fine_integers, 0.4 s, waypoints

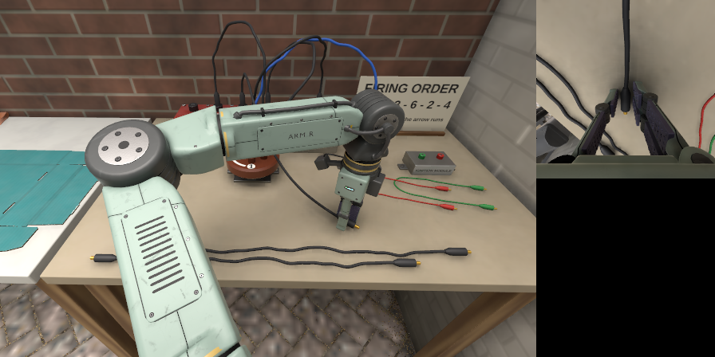R 636 -143 868, 0 0 -100, 87 -49 0, 24. Base. Camera 240 5 1308, 76 4 -64, 6 -100 0
63585,-14263,86825,27079,15914,0,2370,0,0,0

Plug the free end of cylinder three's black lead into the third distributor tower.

63568,-14262,86618,27089,15904,-16,942,2,-7,0
